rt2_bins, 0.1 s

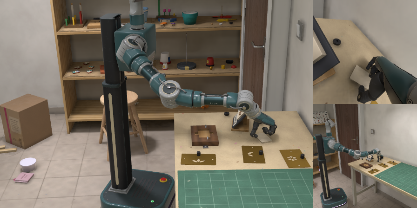R 721 -277 13, 0 0 -100, 85 52 0, 35, tips 16 12 111, 15 81 111, 6 44 74, -10 40 66, -21 39 60. Base. Camera 820 -2098 960, -28 87 -40, 95 29 -4

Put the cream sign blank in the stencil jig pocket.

0 129 128 126 128 128 128 161 128 128 128 128 128 128 128 128 128 128 128 128 128 128 128 128 128 128
